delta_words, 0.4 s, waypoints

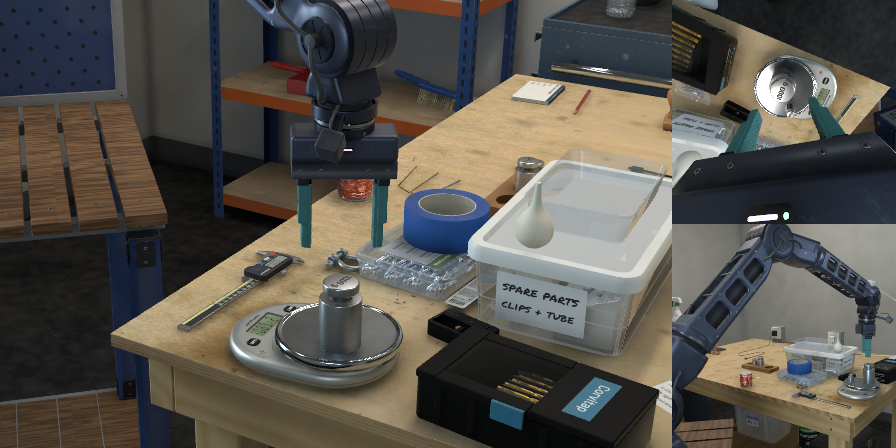R 16 499 1114, 0 100 0, -100 0 -6, 66. Camera 664, 1 40 92, 100 -2 0

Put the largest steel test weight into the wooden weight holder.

R down 95 near 12 tipaway 0
